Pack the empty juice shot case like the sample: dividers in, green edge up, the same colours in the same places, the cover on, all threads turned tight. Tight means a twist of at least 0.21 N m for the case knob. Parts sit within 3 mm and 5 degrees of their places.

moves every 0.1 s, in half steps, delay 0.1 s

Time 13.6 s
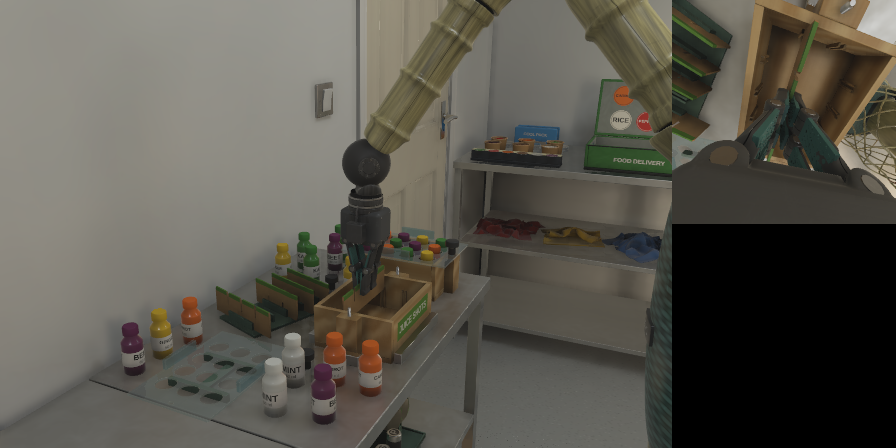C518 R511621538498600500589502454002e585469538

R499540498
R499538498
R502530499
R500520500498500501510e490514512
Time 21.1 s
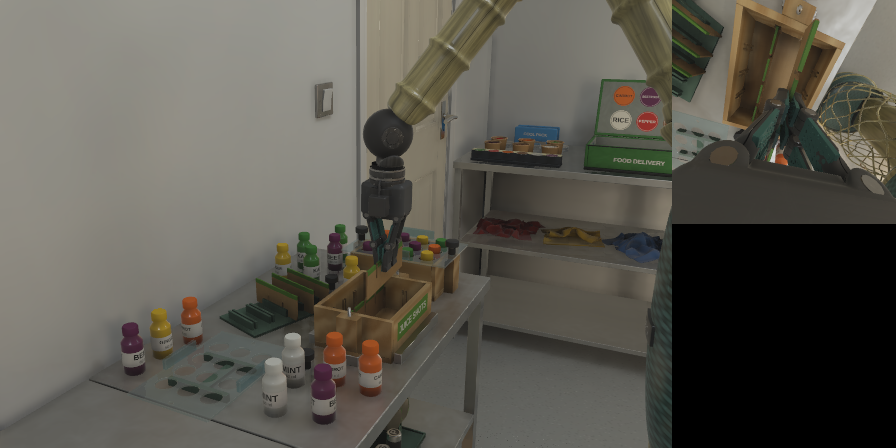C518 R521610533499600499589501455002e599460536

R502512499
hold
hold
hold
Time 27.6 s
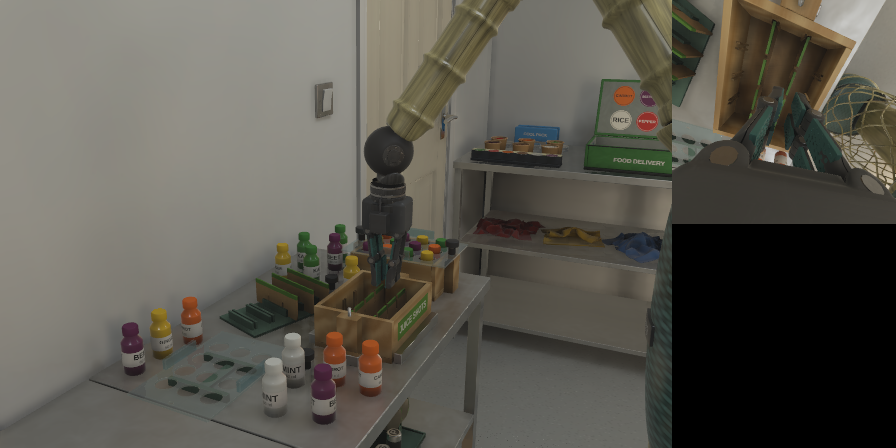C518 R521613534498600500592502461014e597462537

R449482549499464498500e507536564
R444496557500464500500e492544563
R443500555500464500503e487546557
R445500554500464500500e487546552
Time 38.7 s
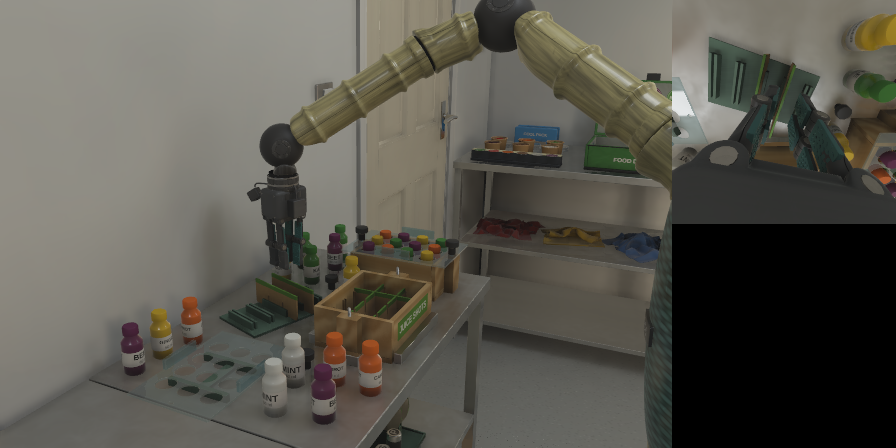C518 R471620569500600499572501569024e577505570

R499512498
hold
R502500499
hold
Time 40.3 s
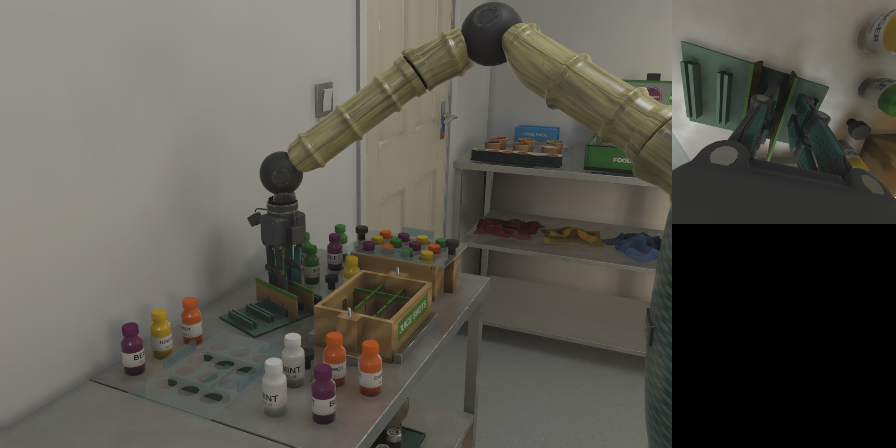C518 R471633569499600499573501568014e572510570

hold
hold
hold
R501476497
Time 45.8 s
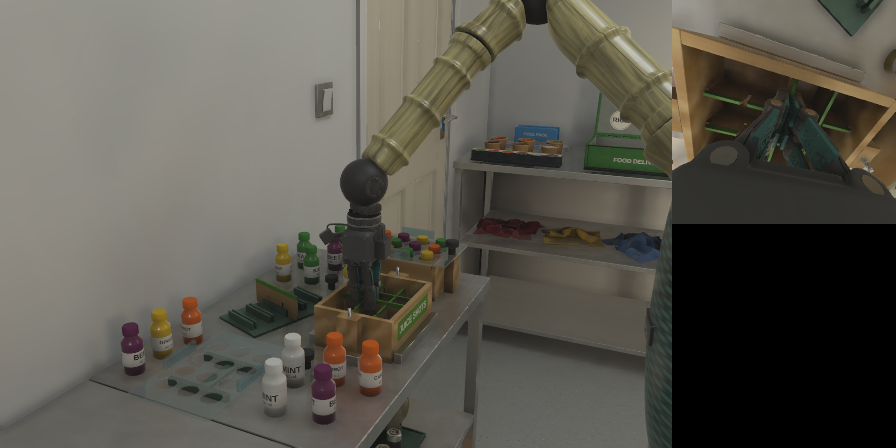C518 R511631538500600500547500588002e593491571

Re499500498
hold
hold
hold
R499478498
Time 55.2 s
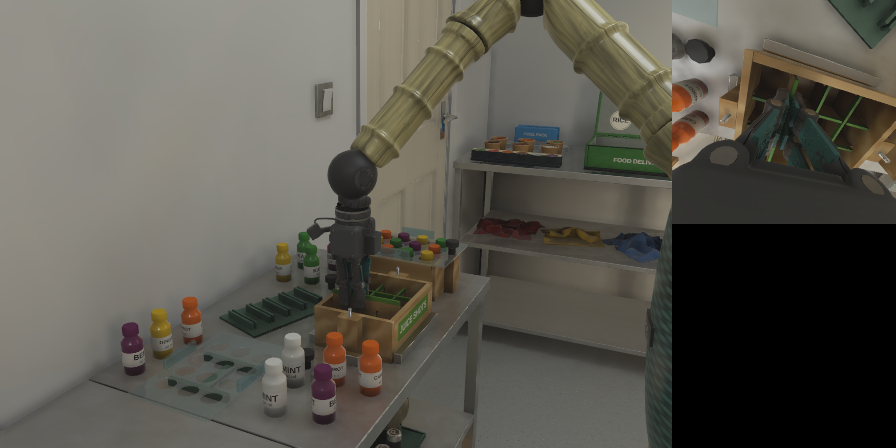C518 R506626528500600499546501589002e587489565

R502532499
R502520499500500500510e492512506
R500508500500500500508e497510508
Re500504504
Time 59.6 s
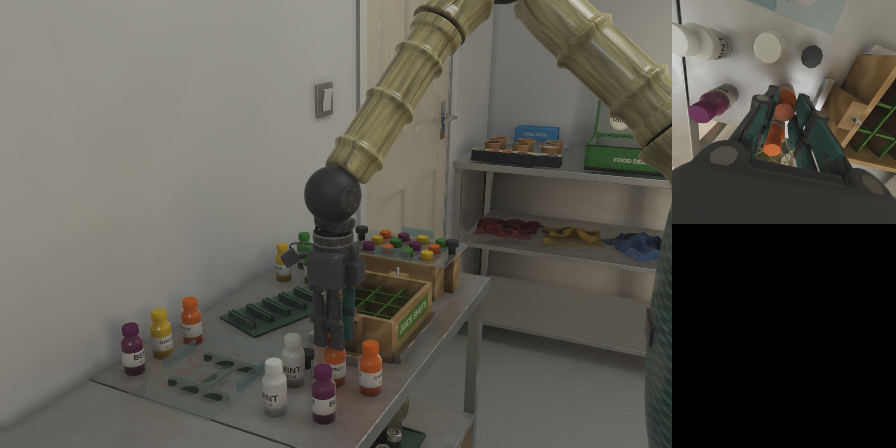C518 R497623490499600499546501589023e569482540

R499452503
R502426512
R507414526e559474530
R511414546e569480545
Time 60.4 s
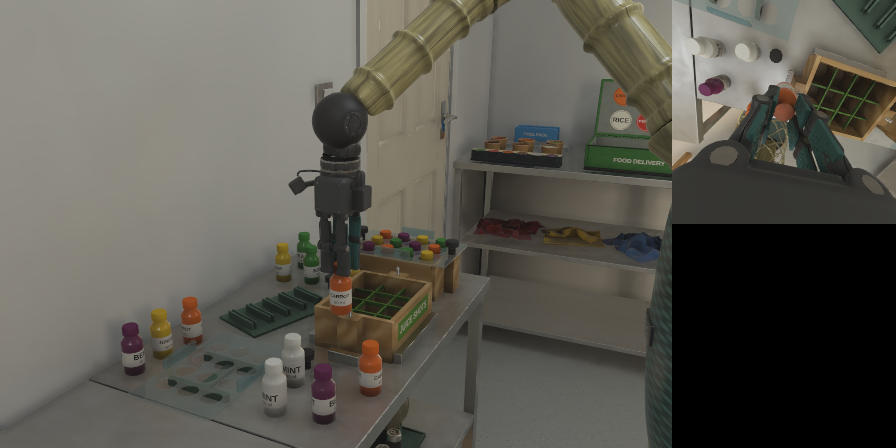C518 R501594509499600499546502589023e594475555

R520476598e559512553
R521484600e556516552
R521492600e552518547
R521502600e548524545
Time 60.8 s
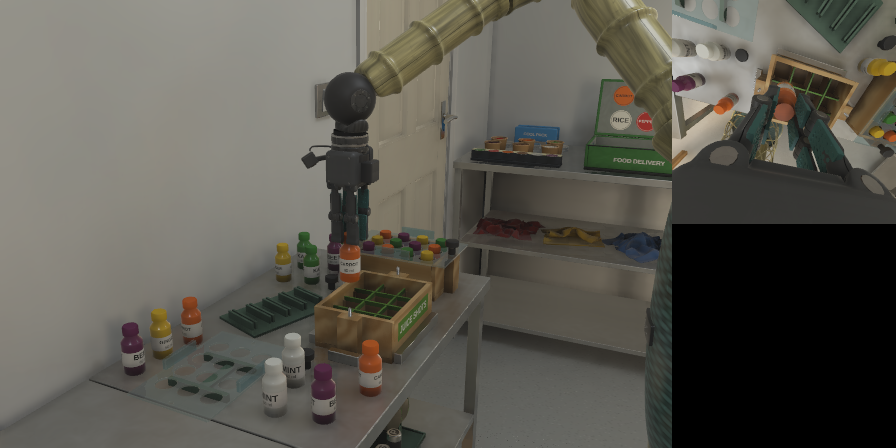C518 R506591531499600499546502589023e607479567

R519514592e539526540
R514534565e518524529
R506548533e495520516
R502542512
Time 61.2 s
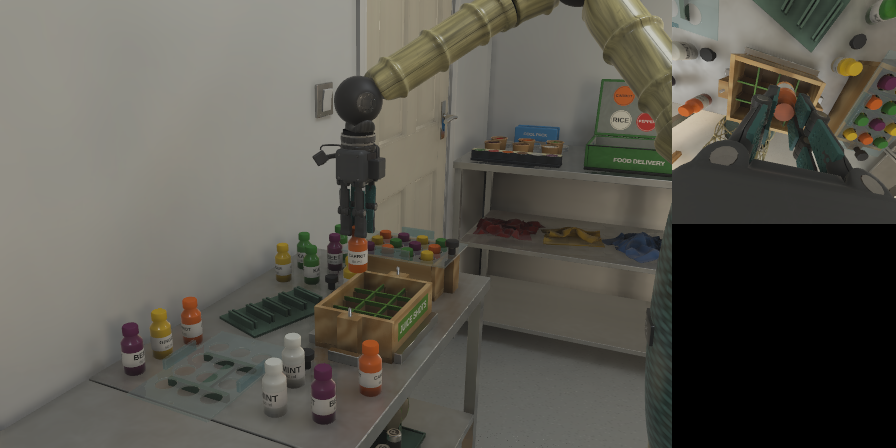C518 R509598546499600499546501589023e612485574

R500524500
hold
R502502499
R500500500
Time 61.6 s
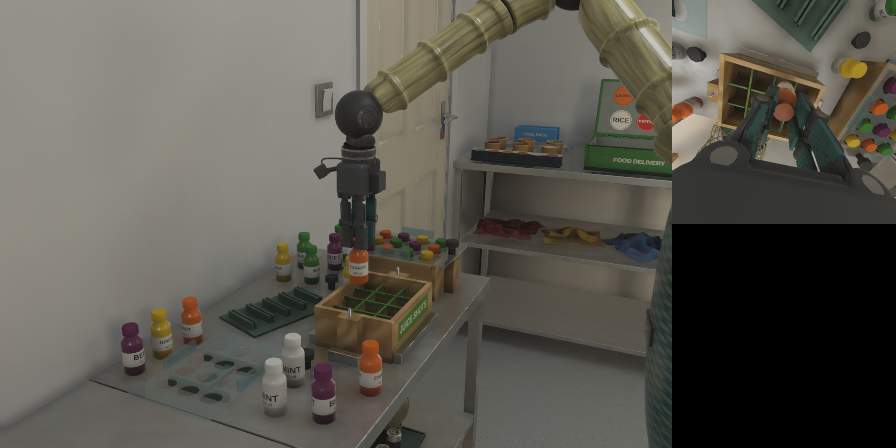C518 R509601546499600499546501589023e610485574

hold
hold
hold
R501520497
R501544497
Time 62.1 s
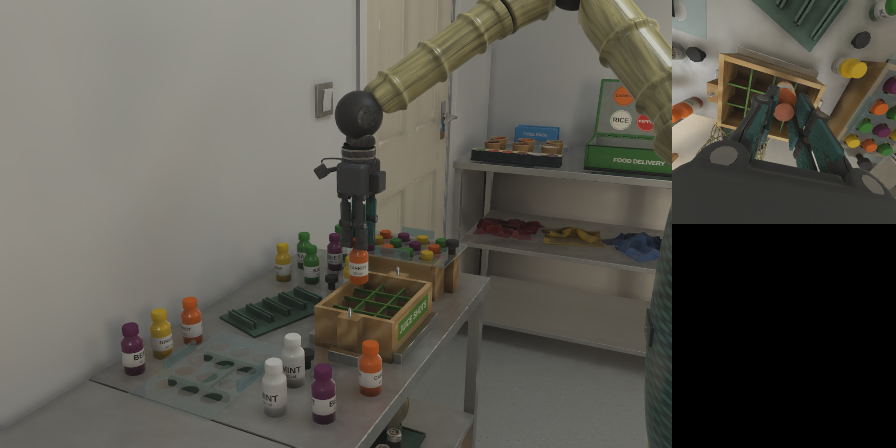C518 R509601546499600499546501589023e610485574

R501564497e473524509
R499572498498500501500e470528511
R500562500e472524508
R500544500e480516504
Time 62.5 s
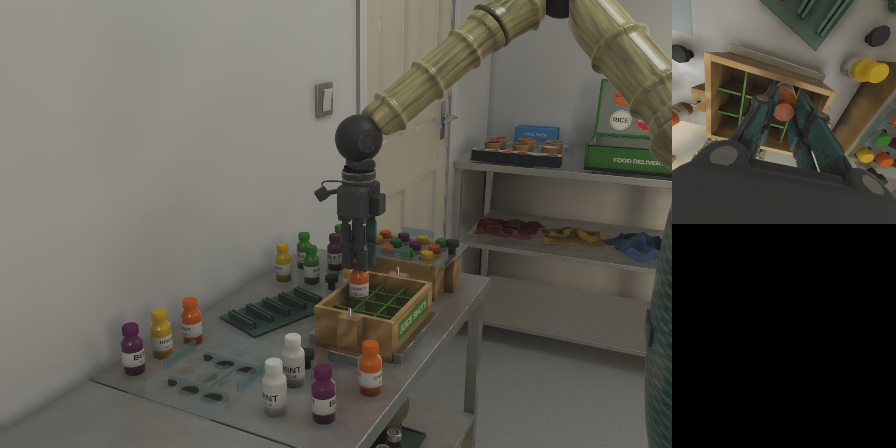C518 R509614546499600499546501589023e605489575

R501522497
R502512499500500500510
hold
R500500500
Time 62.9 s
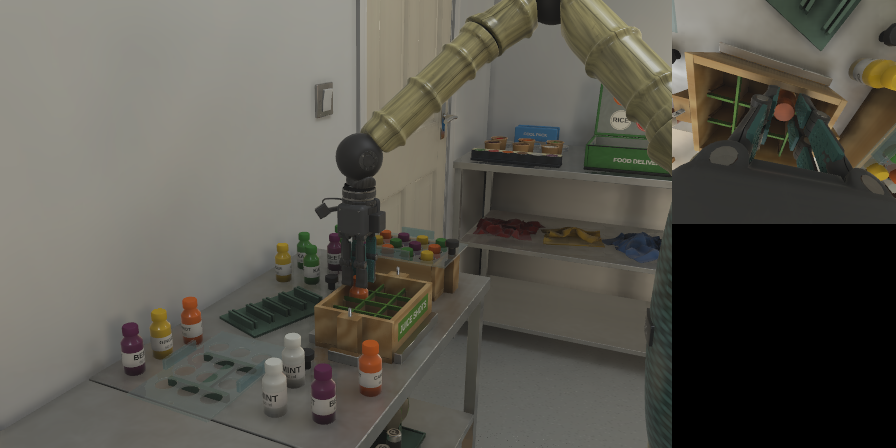C518 R509620546499600499546502589029e602492576

hold
hold
hold
hold
R500474500
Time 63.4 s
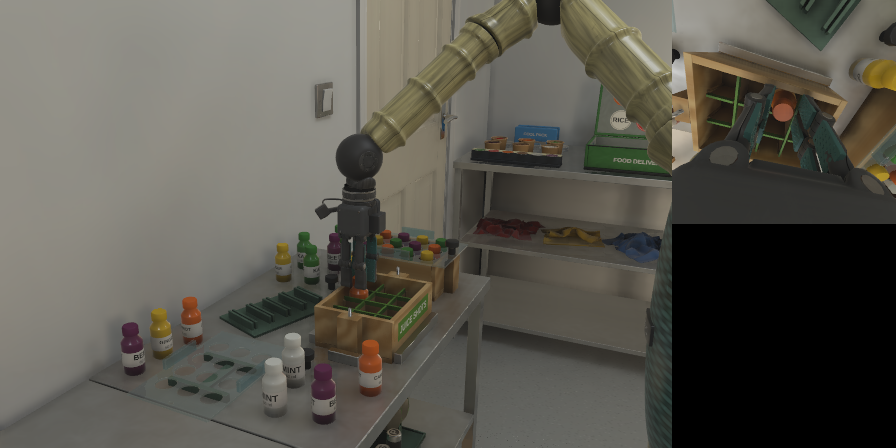C518 R509620546499600498546502589033e601492576

R500446504500500500503
R496430527e539488506
R490430557e541500517
R483456588e531516524
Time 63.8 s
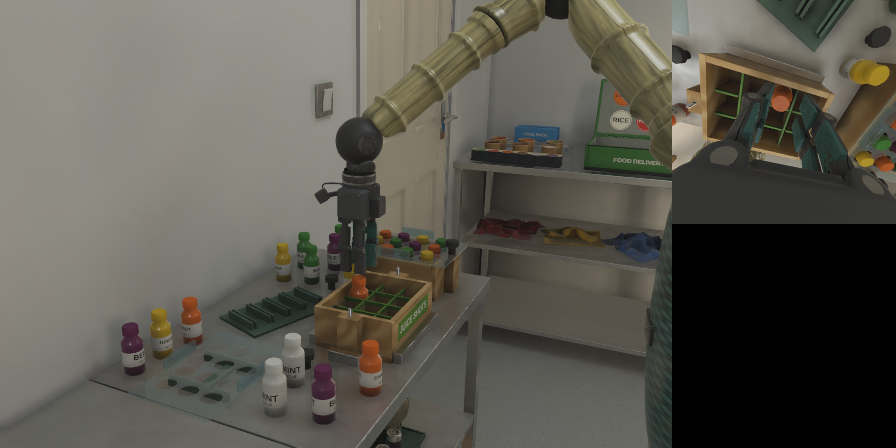C518 R509611548499600499546502589036e607489576

R481484605e518528529
R479500610502500499500e508534528
R479500610502500499504e504534525
R480500612e500534522
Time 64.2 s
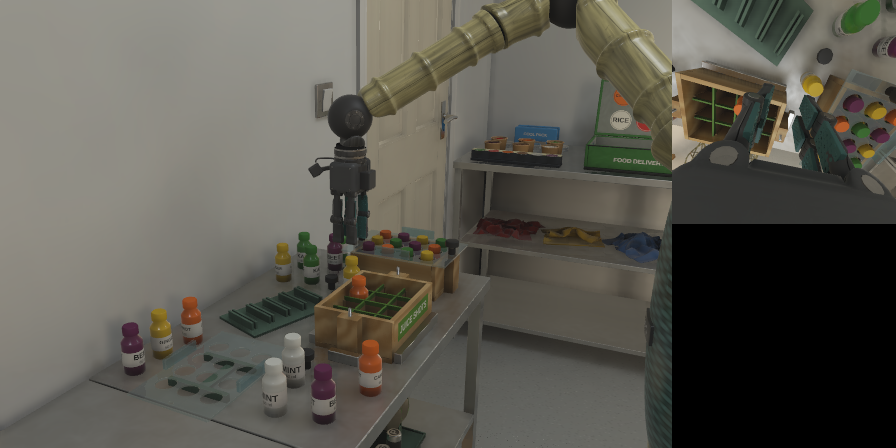C518 R504605572499600498546502589036e612496584

R480500612503500501506e496534522
R480500612e491532518
R479502610e486534516
R479504610e481536515
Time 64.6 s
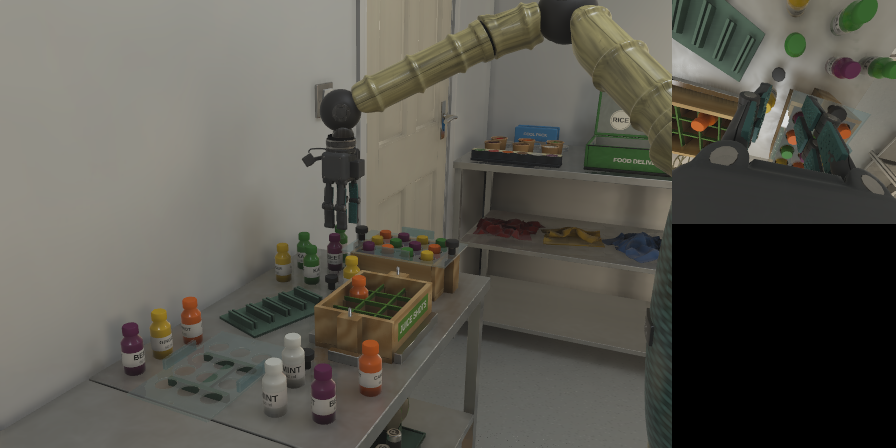C518 R500605597499600498546502589042e611504588

R481512605e475538513
R484532581e472538510
R488550551e473536509
R494544523
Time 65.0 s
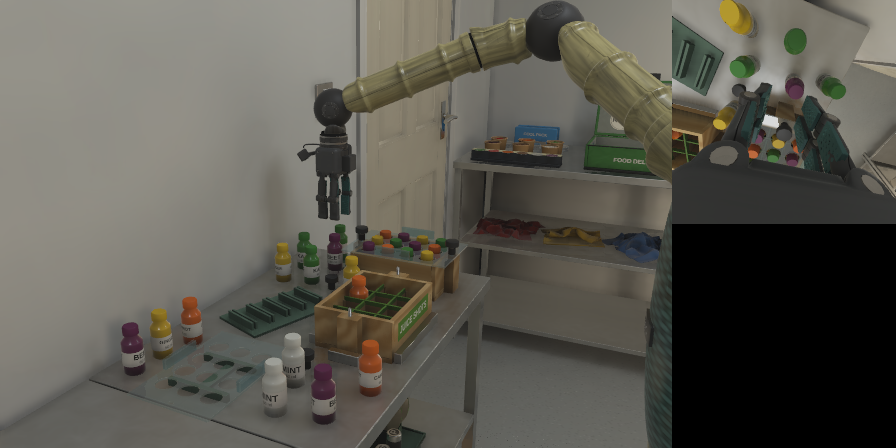C518 R496610618500600498546502589042e605512591

R498528505
R501512497
hold
hold
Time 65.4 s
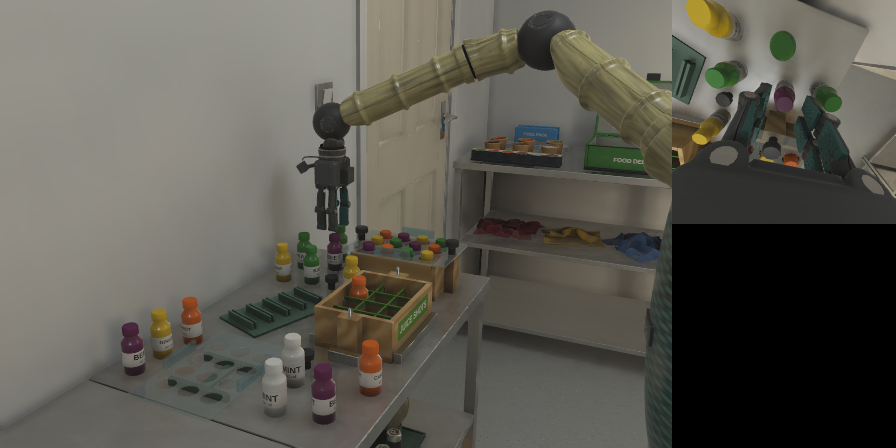C518 R496616619499600499546501589042e604514591

R499498498
hold
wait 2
R502516499
R504532500
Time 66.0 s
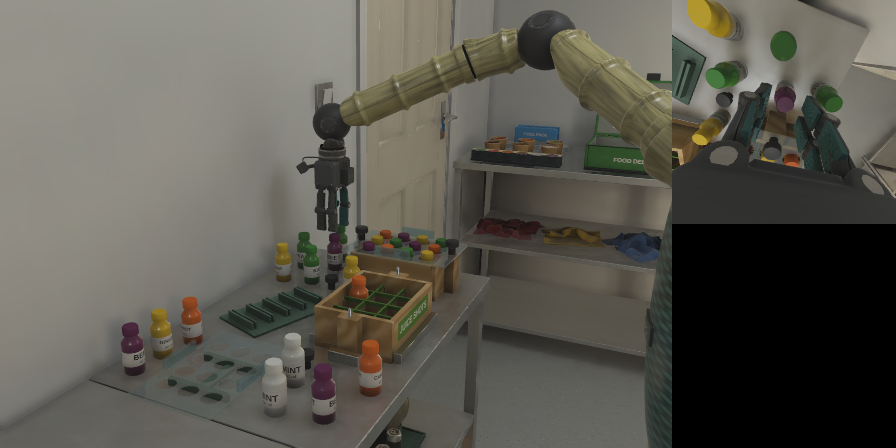C518 R496616619499600499546501589042e604514591

R504534500
R502526499
R501512497
R499502498
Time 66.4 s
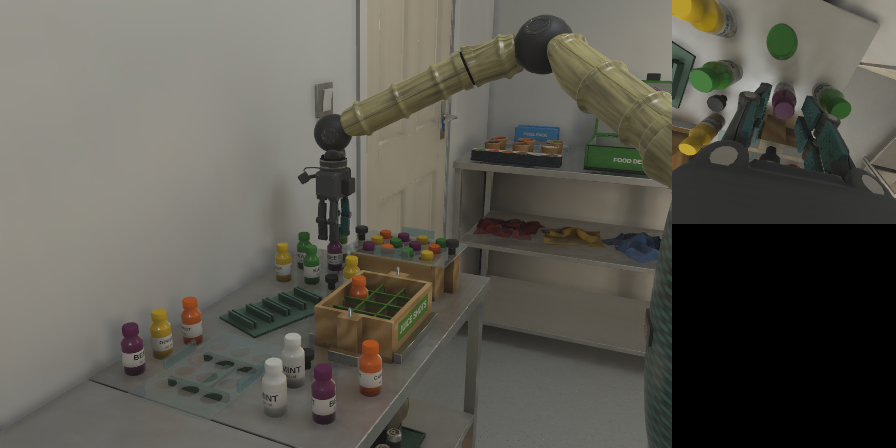C518 R497623620499600499546501589042e603516592

hold
R500500500499500498477
hold
R501498497500500500500
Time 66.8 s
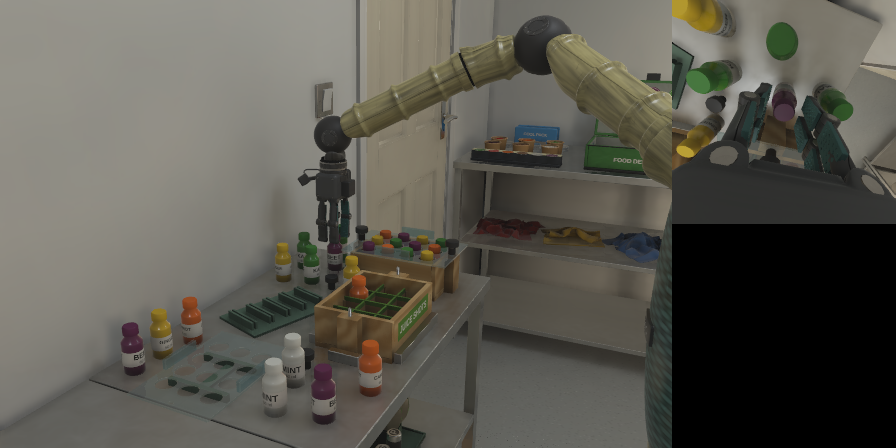C518 R497623620500600499546501589036e602516592

R501498497
hold
hold
hold
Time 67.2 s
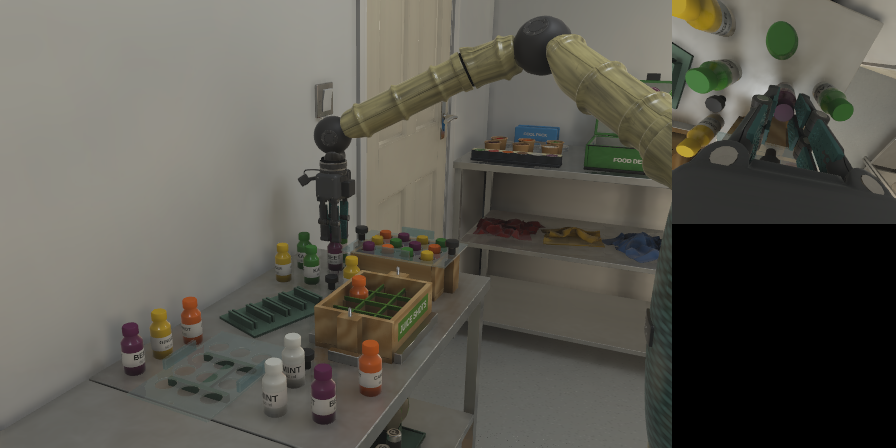C518 R497623620500600499546501589023e603516592

hold
R501472497e510494502
R502446495e517482498
R505418479e525464491
R509406461e529452487
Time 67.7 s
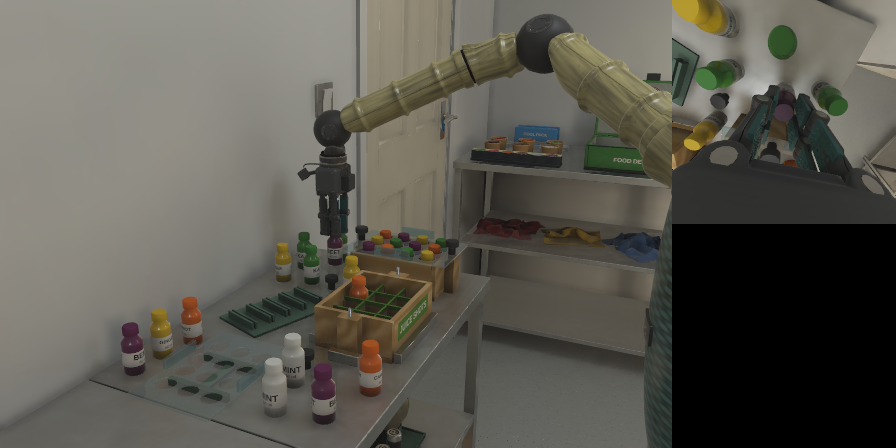C518 R497616619500600499546501589023e606512591

R516408440e537446485
R523424423e539448484
R527442409e538452482
R528456399e534456482
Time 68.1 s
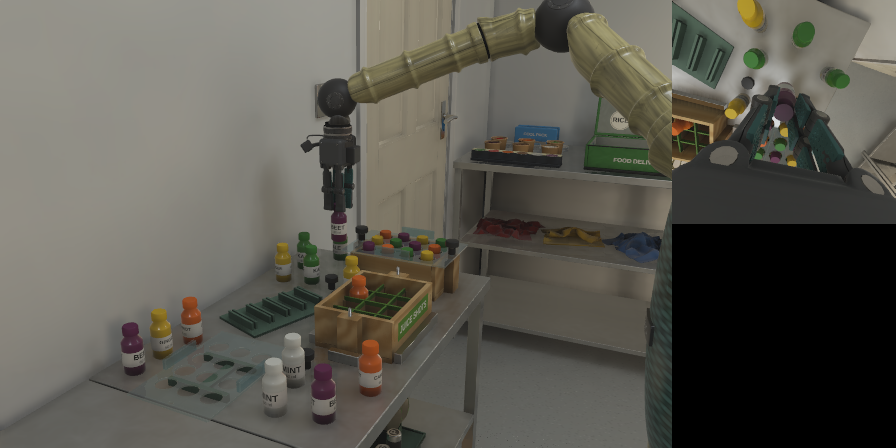C518 R501598605499600499546501589023e615501588

R528470395e529460482
R529478392e525462483
R530486389e519466481
R531490391e515468481
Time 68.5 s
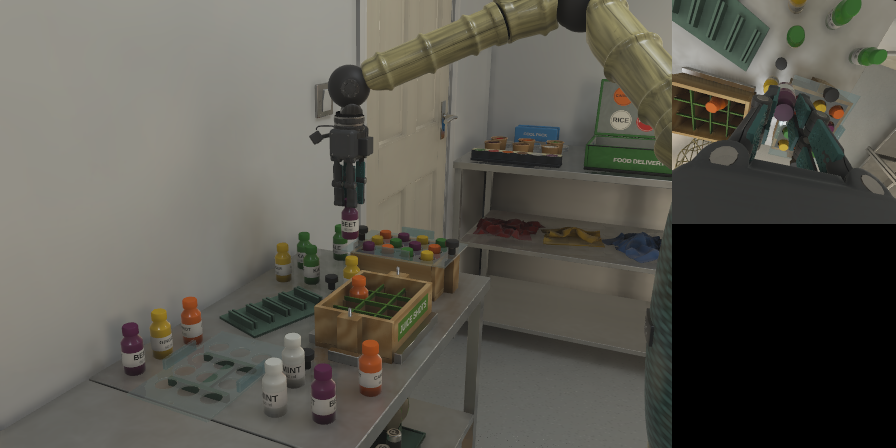C518 R506592586499600500546501589023e619494585

R530500389e509470479
R528510395e501474481
R522532421e491488487
R512548451e482502496
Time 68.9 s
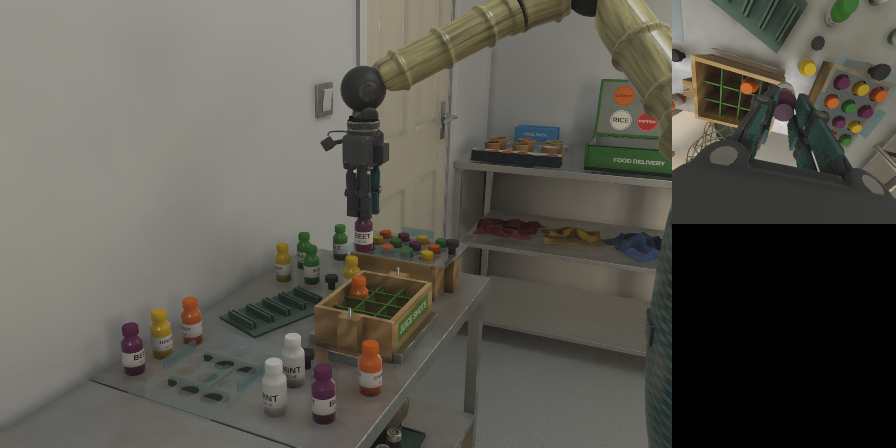C518 R513593560499600500546501589023e621487579

R507548478e483510502
R502530495500500500500e490508503
R501512497
hold
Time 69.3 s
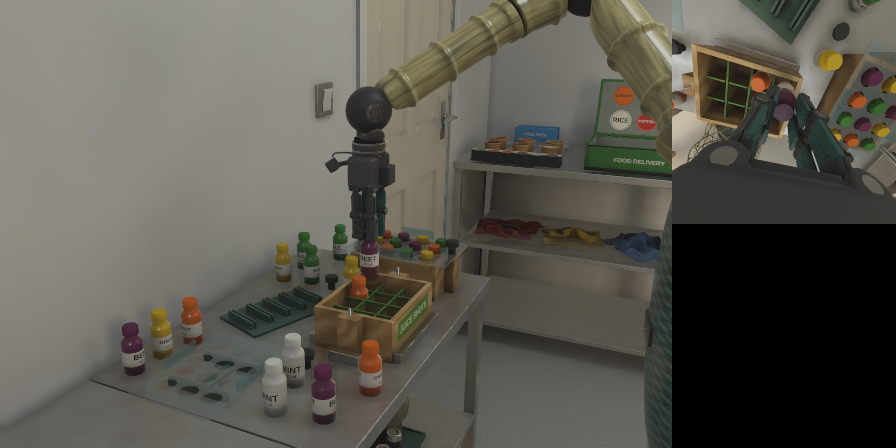C518 R514601556500600499546501589023e618488580

hold
hold
hold
R501520497498500501500
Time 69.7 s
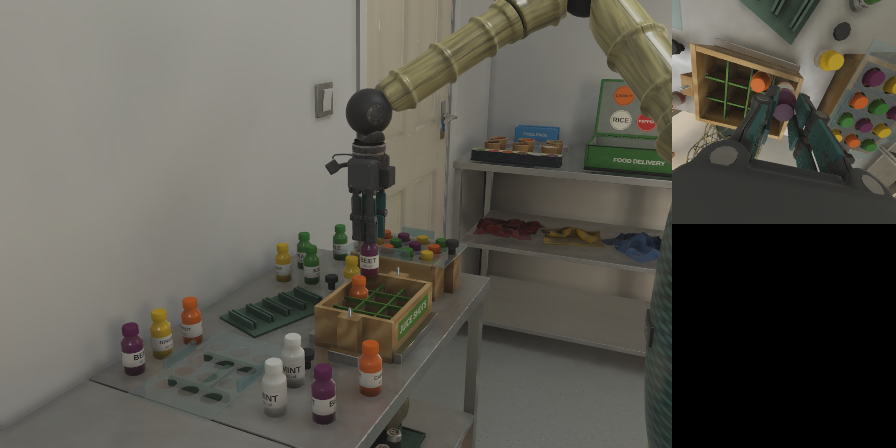C518 R514601556500600499546501589023e618488579

R501542497
R500564500499500503500e479522511
R500570500e473526512
R502560499
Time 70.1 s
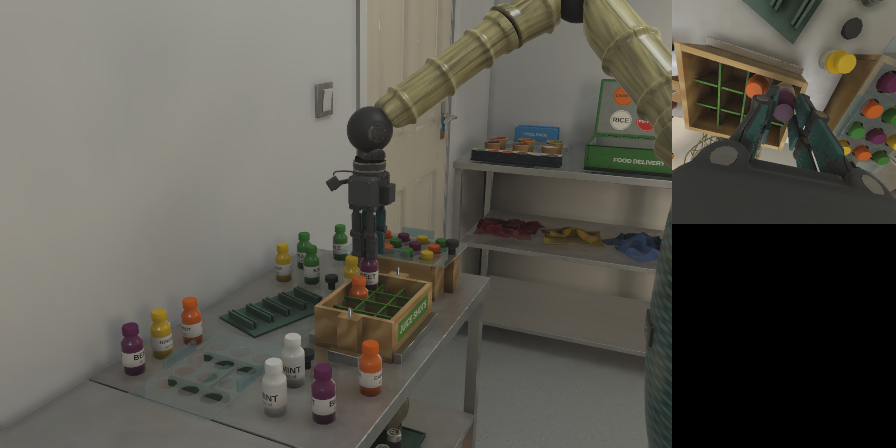C518 R514614556499600498546502589023e614492581

R500542500
R499524498
R502512499500500500510
hold
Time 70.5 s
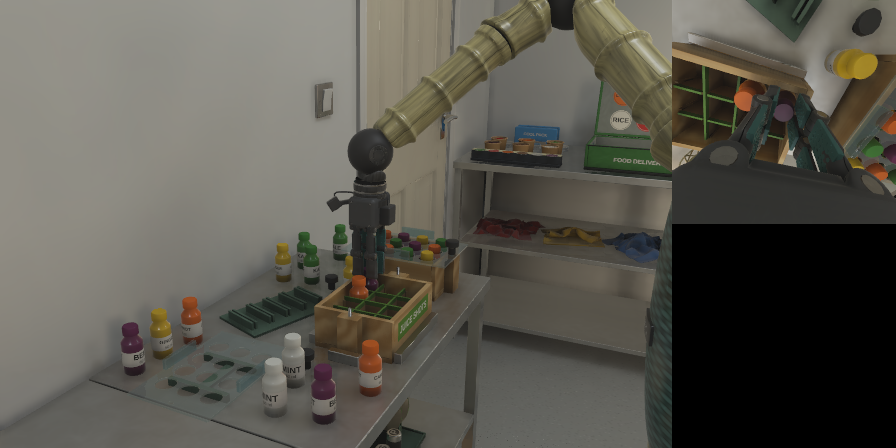C518 R514620556499600498546502589024e611494582

hold
R499498498
hold
hold
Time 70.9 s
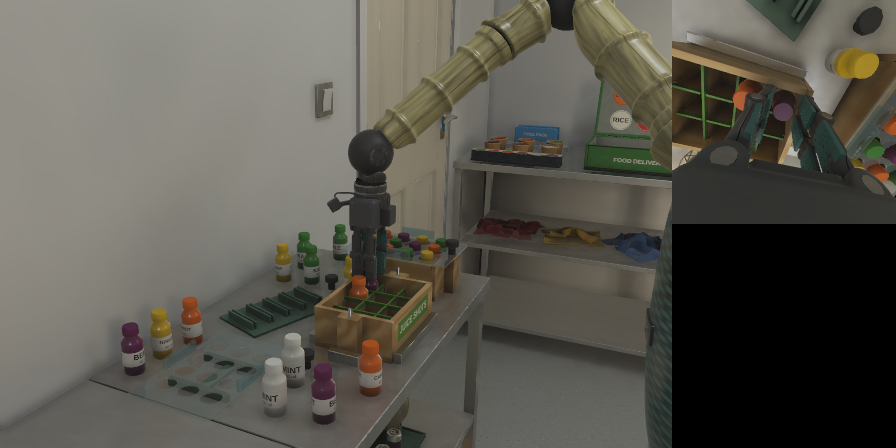C518 R514620556498600498546502589033e611494582

hold
R500476500
R497452504500500500505e524488499
R490438528e527494504
R479444559502500499509e521504509
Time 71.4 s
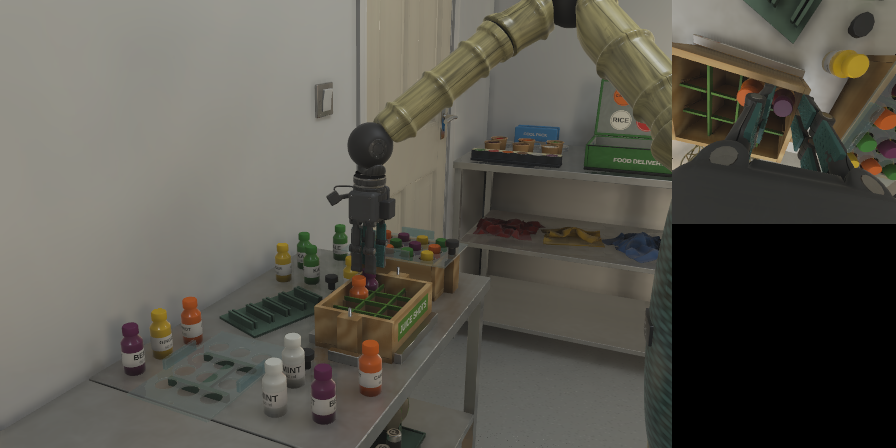C518 R514614557498600498546502589037e615493582

R469468584501500497500e506518515
R467498592e490528516
R471524578e481530515
R480538553e479528511
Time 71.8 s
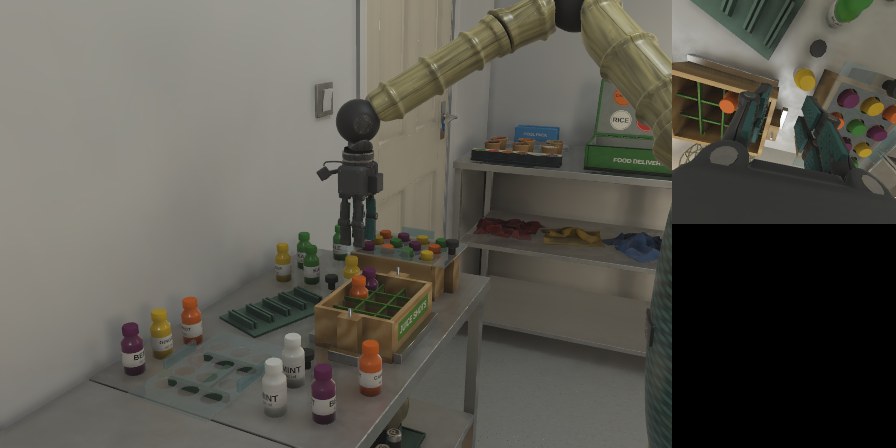C518 R507609575499600498546502589042e614498585

R491536523e483520507
R498524505e490510503
Re496502500
R501502497
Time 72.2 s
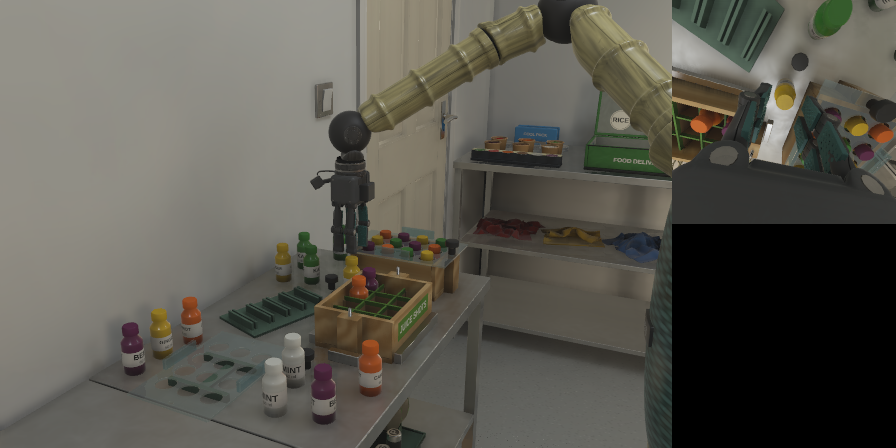C518 R506615580500600498546502589042e612501586

hold
hold
hold
R502516499
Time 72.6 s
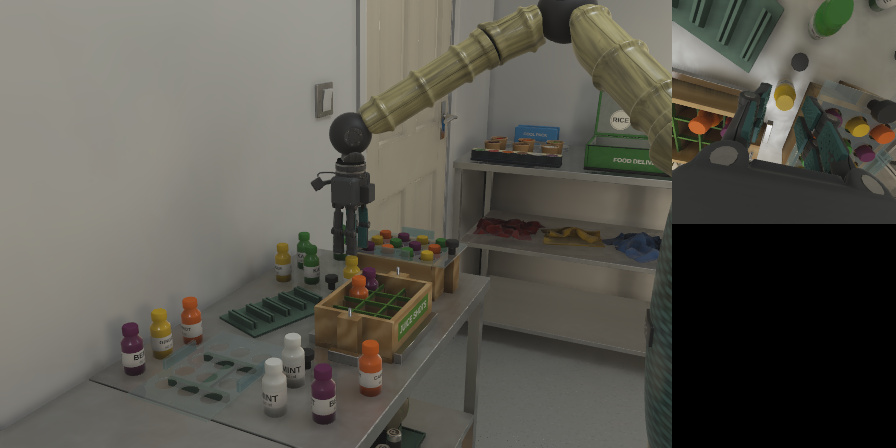C518 R506615580499600499546501589042e611501586

R502532499
R500536500
R500528500e491512505
R502514499e497508504
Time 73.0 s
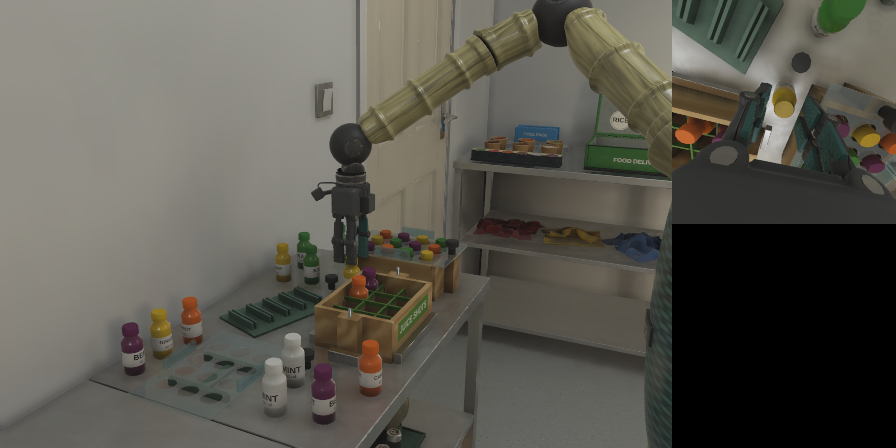C518 R506622580500600499546501589042e609503587

Re499504503
hold
R499498498502500499477
hold
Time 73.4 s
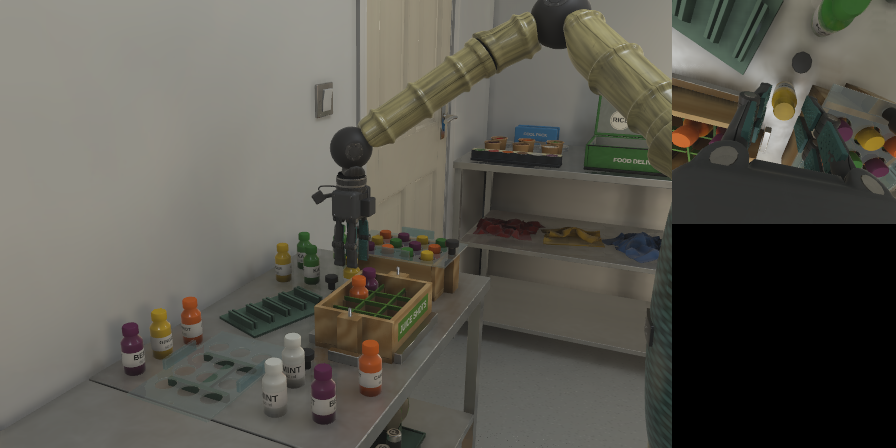C518 R506623580500600499546501589040e609503587

hold
hold
hold
hold
R499478498
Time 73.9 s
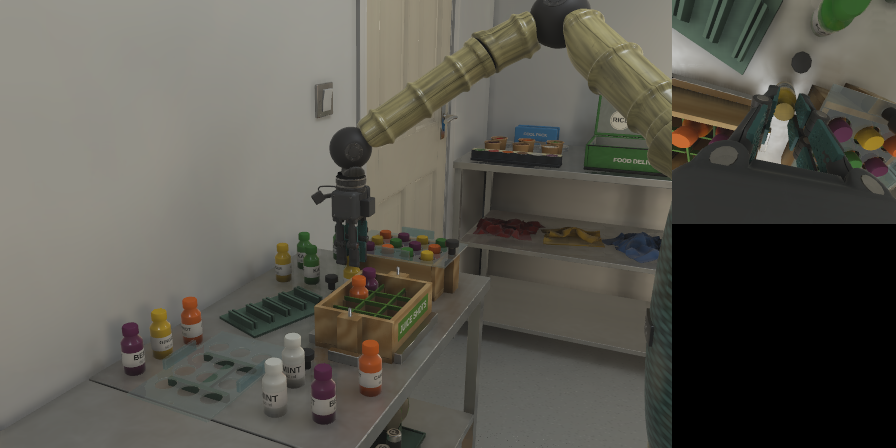C518 R506623580500600499546501589023e609503587

R501452497
R506424490e534474496
R512410480e542468494
R523410466e545462487
